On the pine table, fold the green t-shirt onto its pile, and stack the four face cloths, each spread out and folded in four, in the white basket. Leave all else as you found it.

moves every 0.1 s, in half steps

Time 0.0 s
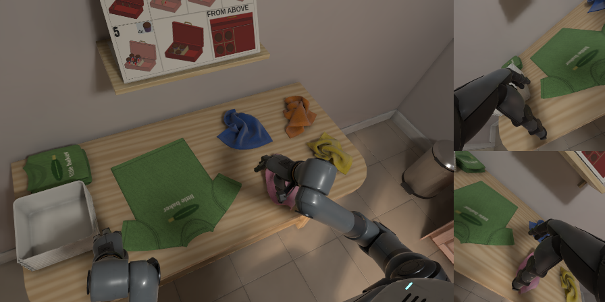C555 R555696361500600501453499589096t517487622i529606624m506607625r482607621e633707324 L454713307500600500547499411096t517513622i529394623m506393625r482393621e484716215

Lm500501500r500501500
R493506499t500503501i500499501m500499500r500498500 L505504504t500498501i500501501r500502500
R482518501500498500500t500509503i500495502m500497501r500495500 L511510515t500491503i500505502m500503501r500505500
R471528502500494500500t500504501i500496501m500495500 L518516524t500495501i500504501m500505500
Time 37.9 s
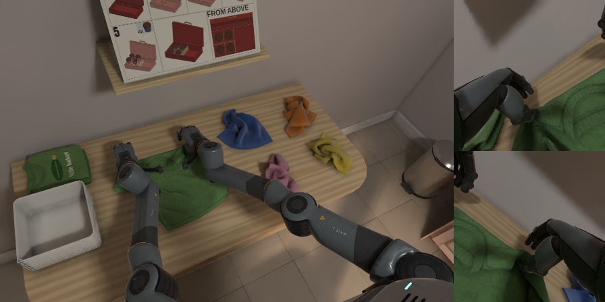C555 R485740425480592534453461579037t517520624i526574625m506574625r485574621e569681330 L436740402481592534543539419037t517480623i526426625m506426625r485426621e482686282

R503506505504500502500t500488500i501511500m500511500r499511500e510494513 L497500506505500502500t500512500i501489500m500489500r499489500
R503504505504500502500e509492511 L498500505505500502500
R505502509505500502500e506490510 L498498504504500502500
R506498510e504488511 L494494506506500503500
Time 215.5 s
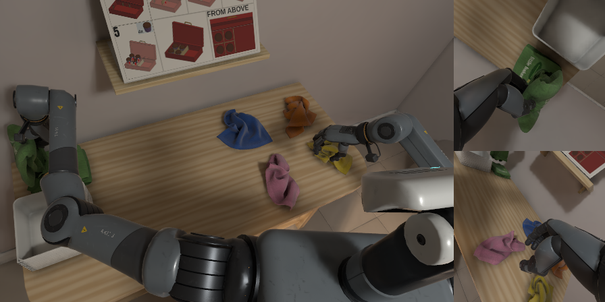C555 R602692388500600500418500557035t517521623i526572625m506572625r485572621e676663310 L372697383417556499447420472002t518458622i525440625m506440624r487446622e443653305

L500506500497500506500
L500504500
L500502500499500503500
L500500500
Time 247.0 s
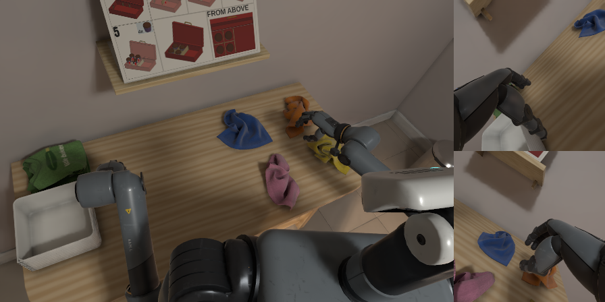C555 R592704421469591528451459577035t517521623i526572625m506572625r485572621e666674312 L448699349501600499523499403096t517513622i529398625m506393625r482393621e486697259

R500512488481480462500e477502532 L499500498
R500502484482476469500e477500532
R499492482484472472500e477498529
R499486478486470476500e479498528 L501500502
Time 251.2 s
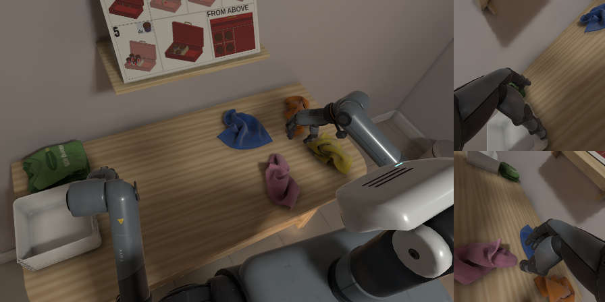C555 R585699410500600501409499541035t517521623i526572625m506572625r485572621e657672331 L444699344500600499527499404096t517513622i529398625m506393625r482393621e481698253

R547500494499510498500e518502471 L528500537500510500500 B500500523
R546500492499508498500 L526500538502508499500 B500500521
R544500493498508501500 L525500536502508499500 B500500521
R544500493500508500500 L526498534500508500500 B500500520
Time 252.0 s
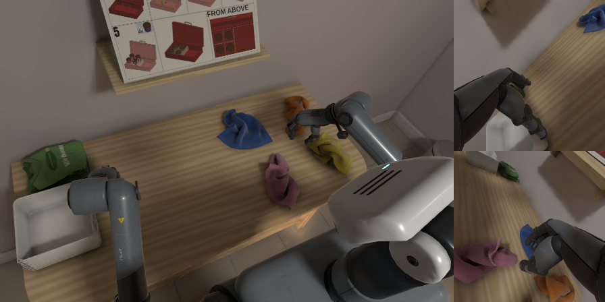C555 R586699410500600500409500542035t517521623i526572625m506572625r485572621e657671330 L445699345500600499526499404096t517513622i529398625m506393625r482393621e479698253

R532500496499506498500 L519500526502506499500 B500500513
R529500495500506500500 L516498523502506499500 B500500511
R527500494500506500500 L516500521500504500500 B500500510
R525500495500504500500 L514500517500504500500 B500500508
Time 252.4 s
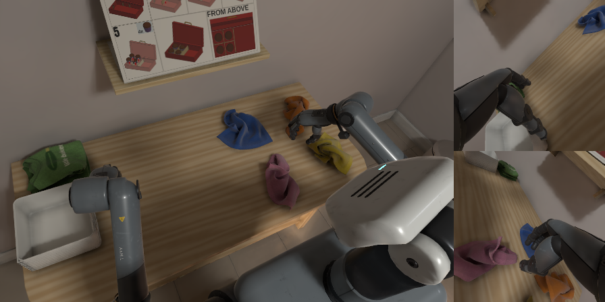C555 R587699409500600500410500543035t517521623i526572625m506572625r485572621e658671329 L445699346500600499526499403096t517513622i529398625m506393625r482393621e479697253

R521500497500504500500 L512500516500504500500 B500500507
R517500497 L510500513500504500500 B500500504
R512500498500502500500 L509500511 B500500503
R511500499500502500500 L507500508500502500500
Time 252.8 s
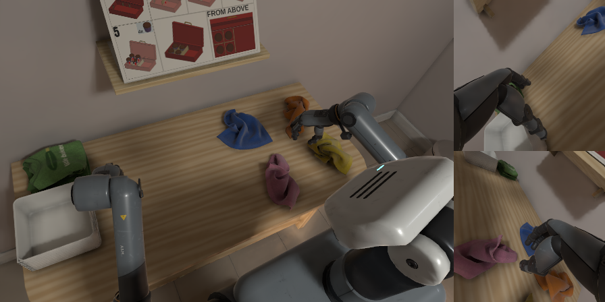C555 R589699409500600500410500544035t517521623i526572625m506572625r485572621e658671328 L446699347500600499525499403096t517513622i529398625m506393625r482393621e478697254

R508500498 L504498507
R508500498500502500500 L504500507
L502500503
hold
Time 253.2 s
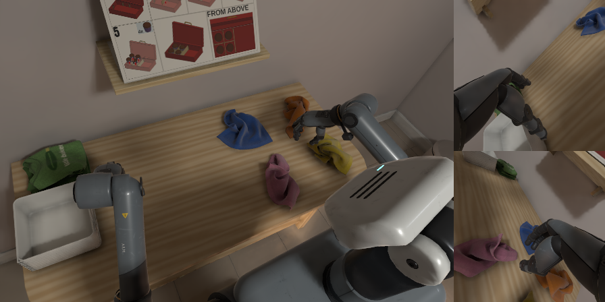C555 R590699409500600500410500545035t517521623i526572625m506572625r485572621e658671327 L447699348500600499524499403096t517513622i529398625m506393625r482393621e478697255

hold
R500500500r500501500 L503500501t500499500i500497499m500501500r500501500
R505498502 L515500506
R512498505t500499500i500501500m500501500 L529500511500502500500t500498501i500498499m500502500r500502500
R516496507 L543500515500504500500
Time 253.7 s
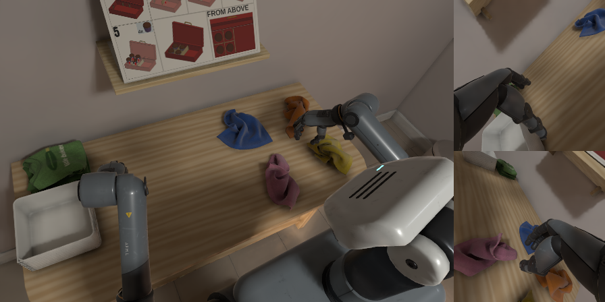C555 R591699410500600500410500545035t517521623i526573625m506573625r485573621e659670327 L450699349500600499524499403096t517512622i529397625m506394625r482394621e479697255

R518496508i500501500r500501500 L551500517t499497501i500501500m500503500r500502500
R522496511t500499500m500501500 L557500520500504500500i500498500r500502500
R523494512t500499500i500501500m500501500r500501500 L562502525t499497501i500499499m500503500r500502500
R525494511r500501500 L568502526500504500500t500496501i500499499m500501500r500503500
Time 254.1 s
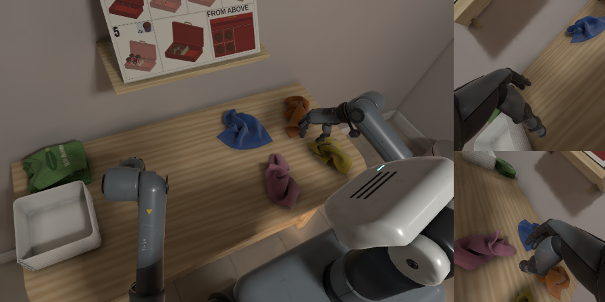C555 R596698412500600500410500545037t516520623i526574625m506574625r485574621e659670327 L462699354500600499521499402095t517509623i529399625m506397624r482397621e482698257

R526494513t500498500i500502500m500501500r500502500 L569502525502506499500t500490502i500504501m500502500r500504500
R526494513i500501500m500501500r500501500 L575502527502506499500t500498500i500501500m500501500
R527492512i500501500m500502500r500501500 L576502528500504500500t500492502i500506501m500505500r500504500e510500517
R528492514r500501500 L577500530500504500500t500501499i500500499m500502500r500502500e496496518
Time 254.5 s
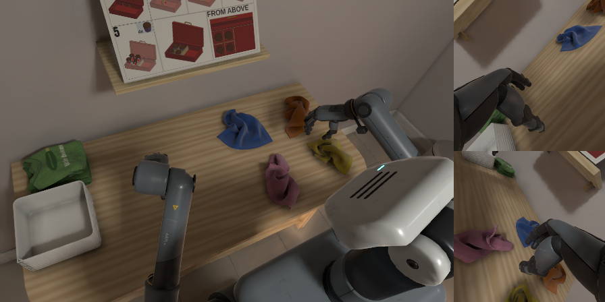C555 R602696414500600500411500545040t516519623i526575625m506575625r485575621e660668327 L478700360500600499518499402085t517503624i528402625m506399624r483401621e486699261

R526494513t500498500i500502500r500502500 L576502528500506500500t500498500i500499500r500504500e496496521
R526494513m500501500 L576502528502506499500t500487501i500505501m500503501e495496524
R525494511 L574502529502506499500t500500499i500504500m500505500r500504500e487492526
R524494510 L574504529500506500500t500500499i500502499r500503500e493490532
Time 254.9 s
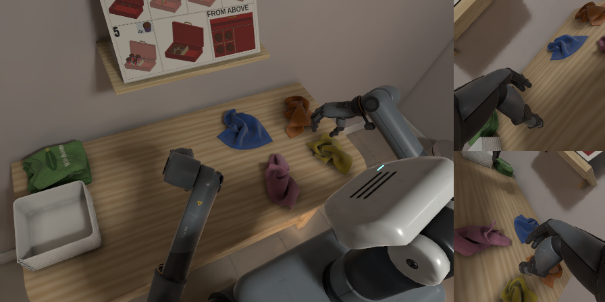C555 R607695417500600500411500545043t516517623i526577625m506577625r485577621e660667328 L494700366500600500514500401073t517495625i528407626m506403625r483405621e484697266

R521494509m500501500 L578504532500506500500i500500499m500504500r500505500e500490537
R518496508 L581506534502506499500t500499499i500502499m500505500r500505500e491486542
R516498507 L584508535502506499500t500497500i500504500m500505500r500505500e485480547
R510498506 L584510535499506498500t500496500i500505500m500505500r500505500e484474553
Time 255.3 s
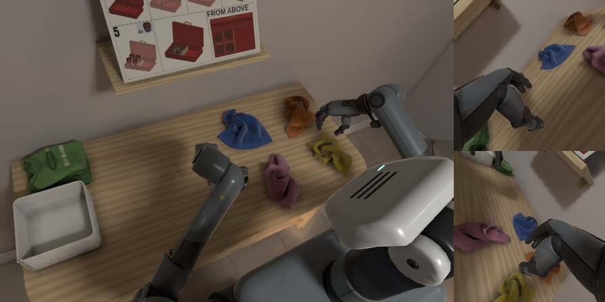C555 R611694419500600500410500545044t516517623i526577625m506577625r485577621e661667328 L512702373499600500509500400071t517497624i528409625m506409625r484411621e482694275

L587508536499506498500t500496500i499505500m500505500r500505500e488470560
R503498501 L588510538502506499500t500496500i500505500m500505500r500505500e486462565
L588512538502506499500t500496500i500505500m500505500r500505500e484454569
R500500500 L584514535501506497500t500496500i500505500m500505500r500505500e487448570
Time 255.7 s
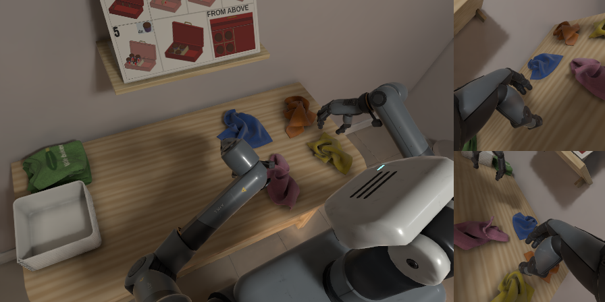C555 R612694419500600500411500545044t516517623i526577625m506577625r485577621e661666328 L531704381499600500505500400061t517493624i527415625m506415625r484417621e479686290

L581514534501506497500t500496500i500505500m500505500r500505500e496446569
L573512532500506500500t500496500i500505500m500505500e517462555
L567512529500506500500t500496500i500505500m500504500r500503500e538482538
L559514524501504497500t500496500m500503500e541492527
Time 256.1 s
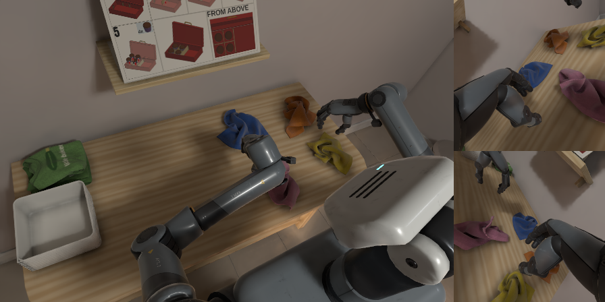C555 R612694419500600500411500545044t516517623i526577625m506577625r485577621e661666328 L547707388499600499501499400051t517488624i527421625m506421625r485421621e483678302

L552514519501504497500t500496500
L542514518t500493499i500504499m500503499
L537516516502502499500t501487498i499508499m500504499
L533518514502502499500t500499500i500501500m500501500
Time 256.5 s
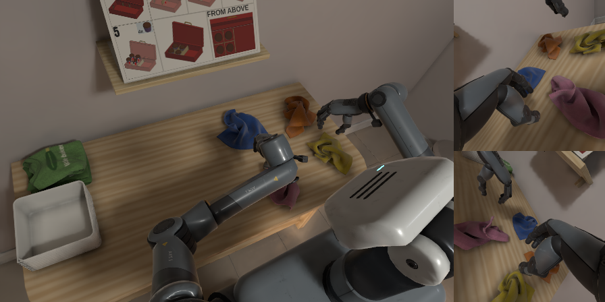C555 R612694419500600500411500545044t516517623i526577625m506577625r485577621e661666328 L557711392500600500499500400039t517481623i526426624m506424624r485422621e491676306

L533520514500502500500t500503501i500497501m500498501e519484517
L532520512500502500500e511474524
L529520511e508472523
L527520510502502499500e508474523
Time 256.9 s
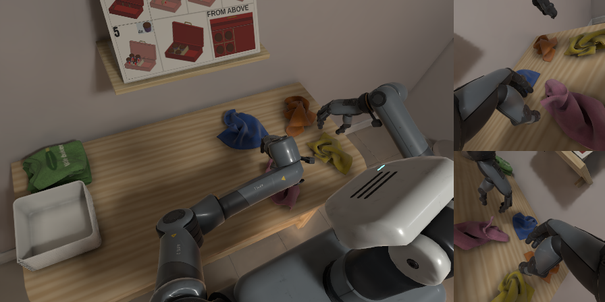C555 R612694419500600500411500545044t516517623i526577625m506577625r485577621e661666328 L564715395500600500498500400043t517483624i526423625m506423625r485422621e494672311

L524520510e509474520
L521518509500502500500e512480516
L518516508e513484511
L515514506500502500500e510488510
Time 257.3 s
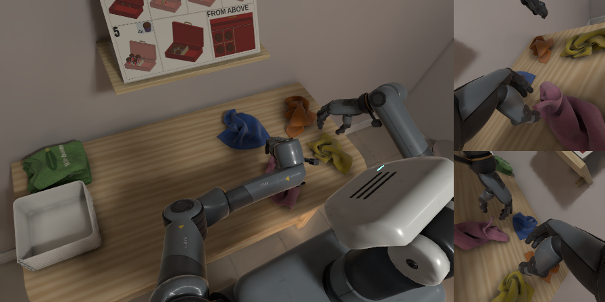C555 R612694419500600500411500545044t516517623i526577625m506577625r485577621e661666328 L568720397499600500497500400044t517483624i526423625m506422625r485422621e497667314

L509510504e507488508
L505504502e505494504
L503500501e503498501
hold
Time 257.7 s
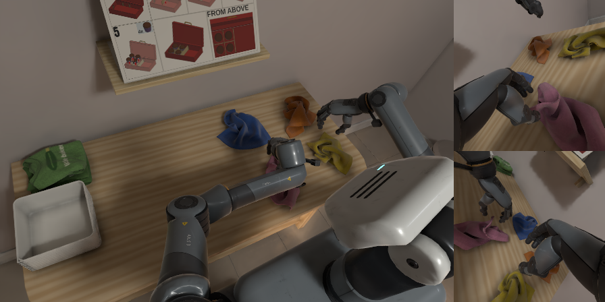C555 R612694419500600500411500545044t516517623i526577625m506577625r485577621e661666328 L570721397499600500496500400044t517483624i526423625m506422625r485422621e498666315

hold
L500508500e498496501
L500516500e498492504
L502522499e499488507
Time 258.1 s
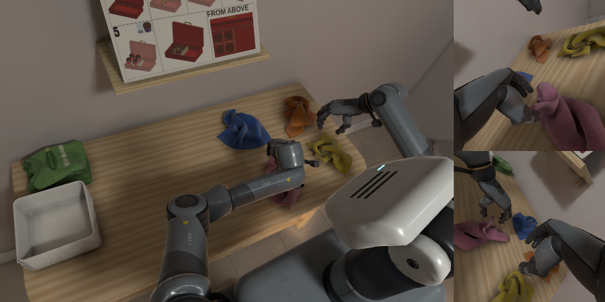C555 R612694419500600500411500545044t516517623i526577625m506577625r485577621e661666328 L570723397500600500496500400044t517483624i526423625m506422625r485422621e498665316

L503526501e502486508
L503528501501500497500e501484511
L503530498e503484510
L502528499e506490506
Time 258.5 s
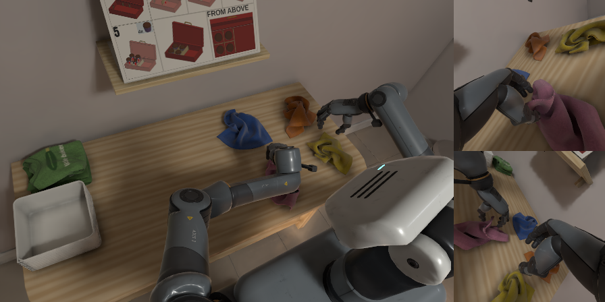C555 R612694419500600500411500545044t516517623i526577625m506577625r485577621e661666328 L571730397501600500496500400044t517483624i526423625m506422625r485422621e499662318

L502526499e507494505
L500520500e505494504
L500512500e505492504
hold
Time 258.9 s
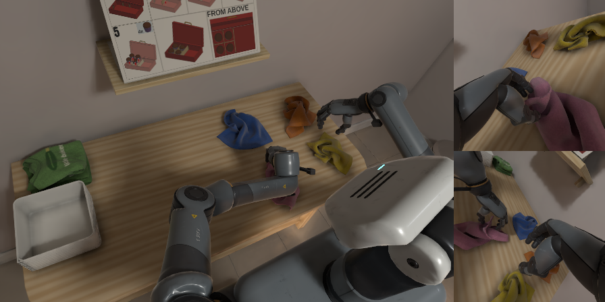C555 R612694419500600500411500545044t516517623i526577625m506577625r485577621e661666328 L571733397501600500496500400044t517483624i526423625m506422625r485422621e500660319

L500500500
hold
Li500501500m500501500r500501500
hold
Lt500497500i500502500r500505500
Lt500491498i500505499m500503499r501506500
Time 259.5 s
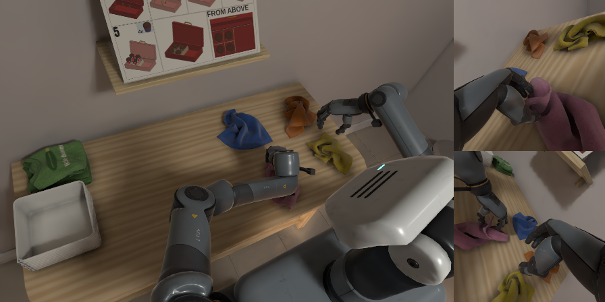C555 R612694419500600500411500545044t516517623i526577625m506577625r485577621e661666328 L571733398501600500496500400042t517482624i526424625m506423625r485425621e500660319

Lt500497499i500502499m500502499r500504500
Lt500492498i500505499m500504499r500504500
Lt500499501i500503501m500504501r500501500
Lt500496500i500502500m500501500r500502500
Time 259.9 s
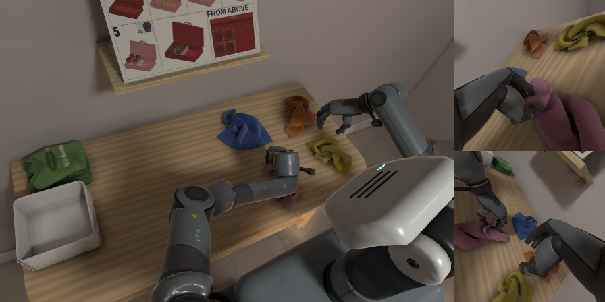C555 R612694419500600500411500545044t516517623i526577625m506577625r485577621e661666328 L571733398501600500496500400030t517476623i526429625m506428625r485429621e500660319

Lt501484496i499509498m500505499r500503500
Lt500499500i500502500m500501500r500502500
Lt500493498i500506499m500504499r500504500
Lt499506503i500497502m500500501r500502500
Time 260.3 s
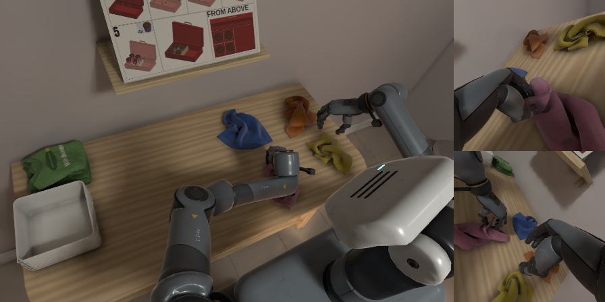C555 R612694419500600500411500545044t516517623i526577625m506577625r485577621e661666328 L571733398501600500496500400019t517469622i525435624m506431624r486433621e500660319

Lt500502501i500499500r500503500
Lt501490498i500506499m500503500r500503500
Lt500502500i500501500m500502500r500499500
Lt500498500i500501500r500502500
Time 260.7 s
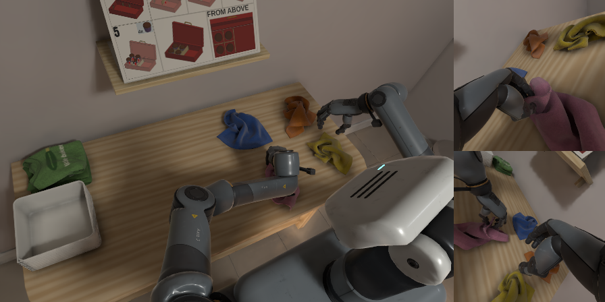C555 R612694419500600500411500545044t516517623i526577625m506577625r485577621e661666328 L571733398501600500496500400016t517467622i525436624m506432624r486434621e500660319

Lt501492498i500504499m500504499r500503500
Lt500500501i500502500m500505500r500503500
Li500502501
Lt500499500i500501500m500501500r500503500
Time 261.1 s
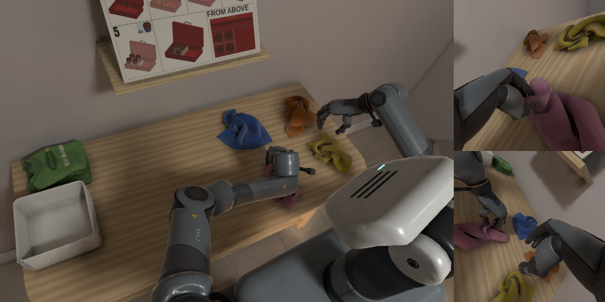C555 R612694419500600500411500545044t516517623i526577625m506577625r485577621e661666328 L571733398501600500496500400012t517467623i525438624m506437624r486437621e500660319

Lt501484494i499509497m500504498r500504500
Lt499502500i500499500m500501500r500499500
Lt499503502i500501501m500503501r500502500
Lt499509503i500495501m500502501
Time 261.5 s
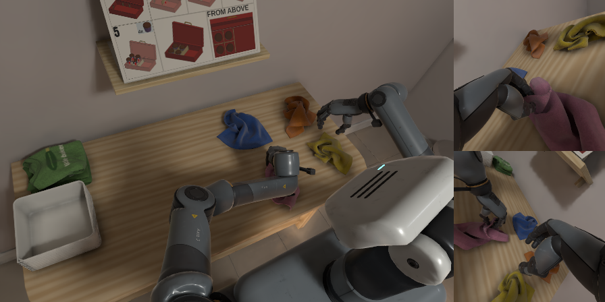C555 R612694419500600500411500545044t516517623i526577625m506577625r485577621e661666328 L571733398501600500496500400008t517464623i525440624m506439624r486440621e500660319

Lt501498500i500502500m500501500r500504500
Lt502481494i499510497m500505498r500504500
Lt500499500i500499500m500501500r500501500
Lt501492497i500503499m500503499r500502500
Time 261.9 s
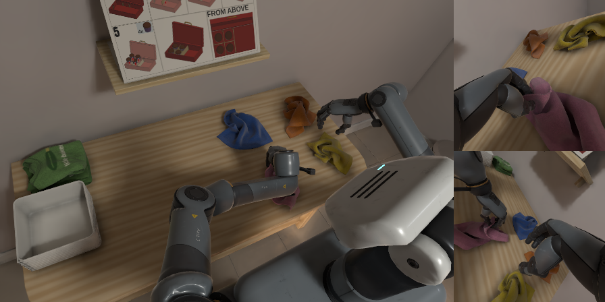C555 R612694419500600500411500545044t516517623i526577625m506577625r485577621e661666328 L571733398501600500496500400001t517460622i525441624m506442624r487443621e500660319

Lt502482492i499510496m500506498r500502500
Lt504474487i499516494m500509496
Lt504473486i499516493m500509496
Lt504473485i499517493
Lt504473485m500509496r500501500
Lm500510496
Lt504473485r500501500
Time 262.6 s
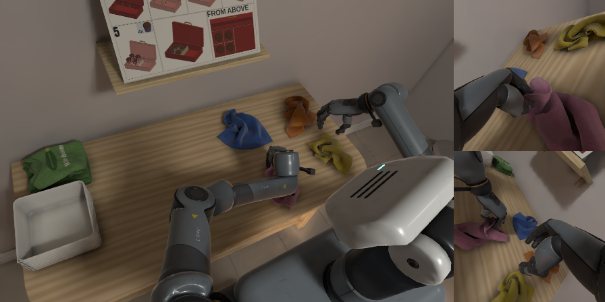C555 R612694419500600500411500545044t516517623i526577625m506577625r485577621e661666328 L571733398501600500496500400000t517457621i524442624m506443624r487446621e500660319

Li499518492r500501500
Lt505472485
hold
Lm500510496
Lr500501500
hold
L499494498m500511495
R499500498 L497484499e490486506
R496500498 L495474498e487472514
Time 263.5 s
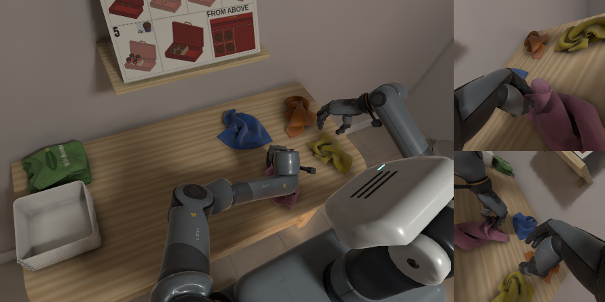C555 R612694419500600500411500545044t516517623i526577625m506577625r485577621e661666328 L571731397501600500496500400000t517456621i524442624m506444624r487448621e499659319

R496498498 L495468498498498501500e487468514
R496498498 L495462496e485472511
R496500498 L494456497500498500500e482476508
R494500497 L491454496500498500500
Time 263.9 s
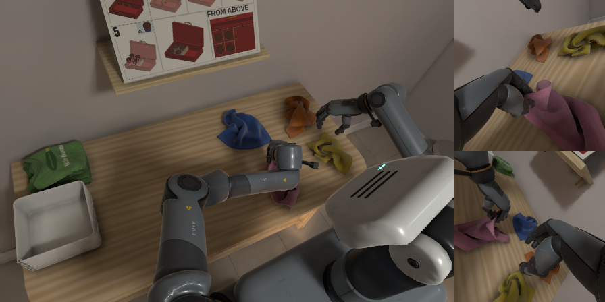C555 R611694419500600500411500545044t516517623i526577625m506577625r485577621e661666328 L569723397500600500497500400000t517456621i524442624m506444624r487448621e495653322

R494500497 L489454497
R494500497499498498500 L489452497498498501500
R495500496 L488452495
R495500496 L487452493500496500500
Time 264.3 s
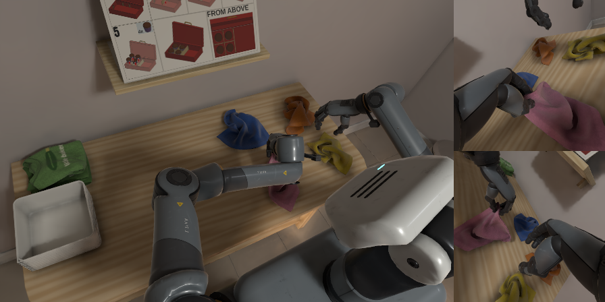C555 R610694418501600500410501544044t516517623i526577625m506577625r485577621e661666328 L567712396500600500499500400000t517456621i524442624m506444624r487448621e491649322

R494500497 L483452494
R493498495 L476450490500496500500e471472502
R493498495 L471448489
R493500495 L465446487498496501500
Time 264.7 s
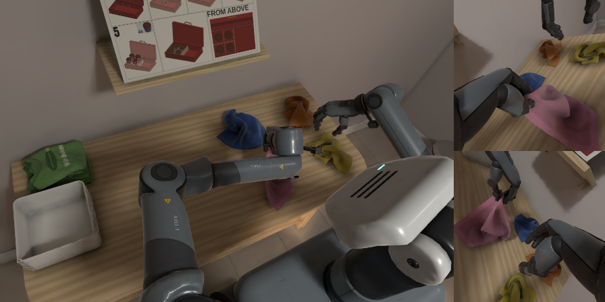C555 R609694417501600500410501544044t516517623i526577625m506577625r485577621e661666328 L561702394500600500502500400000t517456621i524442624m506444624r487448621e484643322

R491500496 L462444485498494501500
R491500496 L456444483500494500500e458492487
R491498496 L453444483500496500500e453492483
R490498494 L451446482500494500500e453482483
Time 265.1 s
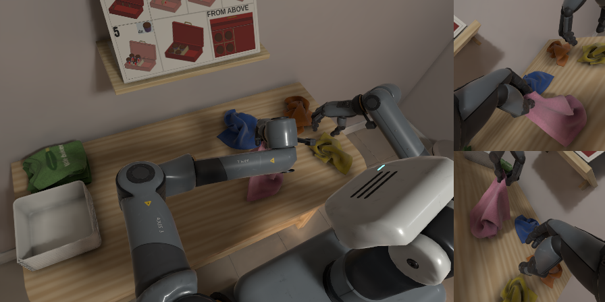C555 R607694416501600500410501544044t516517623i526577625m506577625r485577621e661667328 L552689390500600500506500400000t517456621i524442624m506444624r487448621e475641320

R490498494 L448446481500494500500
R490500494 L448448481498494501500
R489500493498500501500 L450452480498494501500
R485500490497502502500 L452456481498494501500
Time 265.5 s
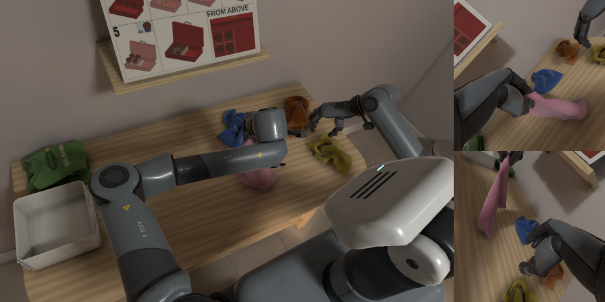C555 R604694415500600499410501544044t516517623i526577625m506577625r485577621e660667328 L541679386500600500511500401000t517456621i524442624m506444624r487448621e465636315

R479500487497504502500 L452462481500494500500
R475500484497504502500t500499500i500501500r500501500 L452468481500494500500
R474500483495504503500 L452472481500494500500e465482474
R473500481493506504500m500501500r500501500 L452472481501492502500
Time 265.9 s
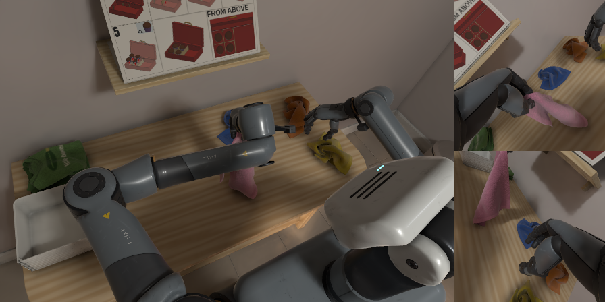C555 R599694411498600496412500547045t516516623i526578625m506577625r485578621e660668327 L530672382500600500515500401000t517456621i524442624m506444624r487448621e457633310

R469500478493506504500 L450472480501492502500
R467500478493506504500 L449474478500492500500
R466500476491508505500 L446474478501492502500
R465498474491508505500t501499500i500501500r500501500 L446478478501492502500
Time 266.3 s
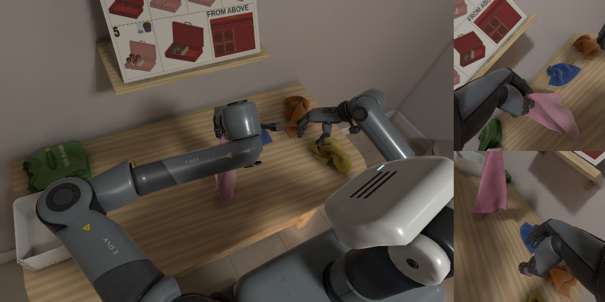C555 R591694406494599490414500552046t516516623i526578625m506578625r485578621e659669327 L519666378499600502521502402000t517456621i524442624m506444624r487448621e450631303

R465500474491508505500 L446478478503492501500
R463500475491510505500t500498500i500501500m500501500r500501500 L445478476503492501500
R463500475491510508500i500501500r500501500 L445478476503492501500e469482458
R463500475491508508500t500499500 L446480478501492502500
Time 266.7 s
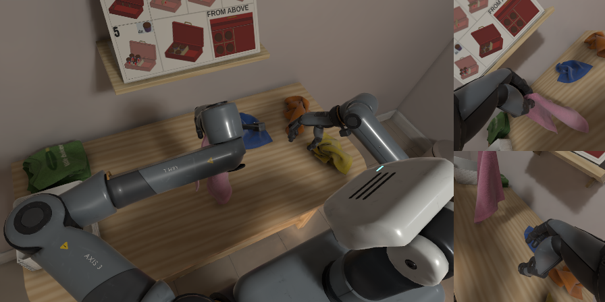C555 R583694401489598484418500557048t517514623i526579625m506579625r485579621e658672326 L507662373499600504527504404000t517456621i524442624m506444624r487448621e442629293

R465498474492508507500 L449480478503492501500
R467498478492508507500t500499500i500501500m500501500r500501500 L451482479503492501500
R468500477491508505500 L451482479503492501500
R469500478491508505500 L454484480501492502500t505472485
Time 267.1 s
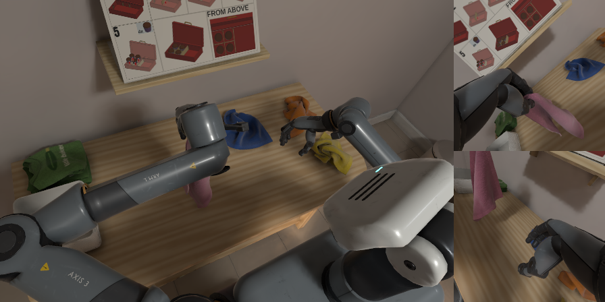C555 R576694395484596479422500562050t517514623i527580625m506580625r484580621e657674325 L496658368498600506533506406000t517456621i524442624m506444624r487448621e437627284

R470500480494508506500 L458486482501492502500
R474500483494506506500 L463488484503494501500i498519492
R479500484494504506500 L469488485503494501500
R480500486496504505500 L472490486
